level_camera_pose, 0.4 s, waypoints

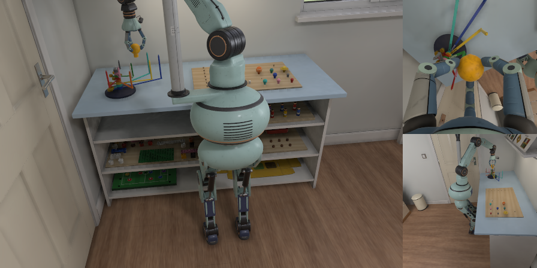R -368 510 1642, 0 100 0, 58 0 -81, 44, tips 0 -29 146, 27 16 146, -26 16 146. Base. Camera 1536, -3 54 84, 100 5 0
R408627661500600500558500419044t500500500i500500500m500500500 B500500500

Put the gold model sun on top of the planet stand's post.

R381627652500600500569500427029t500522490i474484487m527484486
